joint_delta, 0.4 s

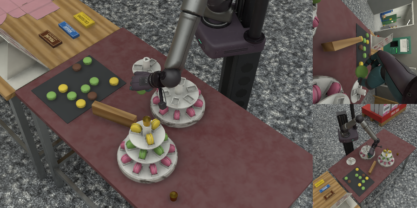R joints -52 48 -1 90 127 -67 -95, 455 258 142, -13 -57 -81, 97 -22 0, 22, tips 15 21 124, 15 71 125, 6 45 63, -10 43 56, -22 42 51. Torso joints 751. Base. Camera 665 1454 1439, -15 -64 -75, -98 22 1

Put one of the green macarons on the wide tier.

R389540518520467383457485t501511498i501489498m500500500r500500500l500500500 B500500500
